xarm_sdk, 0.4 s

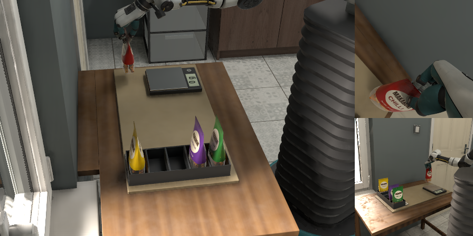R 527 -580 176, -7 -25 -97, 96 -28 0, 0, tips 15 37 124, 20 52 126, 4 51 124, -12 49 122, -28 49 109. Base. Camera 1298 775 991, -48 -64 -60, -81 58 2
arm.set_servo_cartesian([526.6, -579.6, 175.8, 179.8, 15.1, 73.7])
arm.set_gripper_position(0)
arm.move_thumb(15.3, 36.8, 124.3)
arm.move_index(20.3, 52.4, 126.2)
arm.move_middle(3.9, 51.0, 124.2)
arm.move_ring(-12.2, 48.5, 122.0)
arm.move_little(-27.8, 48.9, 109.3)
base.move(0.0, 0.0, 0.0)

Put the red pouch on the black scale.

arm.set_servo_cartesian([473.1, -517.0, 204.2, 180.0, 14.7, 87.1])
arm.move_thumb(16.6, 49.8, 119.1)
arm.move_index(19.7, 41.6, 122.2)
arm.move_middle(4.0, 50.9, 123.6)
arm.move_ring(-11.8, 46.3, 121.0)
arm.move_little(-27.7, 49.7, 109.2)
base.move(0.0, -0.1, 0.0)
